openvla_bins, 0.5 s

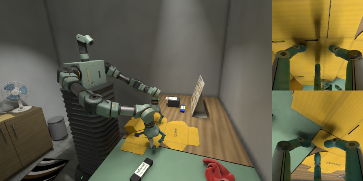R 120 328 774, 28 88 38, 31 -46 83, 38, tips 0 -27 133, 23 14 133, -23 13 133. L 147 256 1019, -1 100 10, 100 0 9, 70, tips 0 43 145, 37 -22 145, -37 -21 145. Base. Camera 561, -7 -96 -28

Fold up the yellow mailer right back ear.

127 140 132 128 131 129 68 128 128 128 128 128 128 128 128 128 128 128 128 128 128 128 155 128 128 128 128 129 128 128 128 128 128 128 128
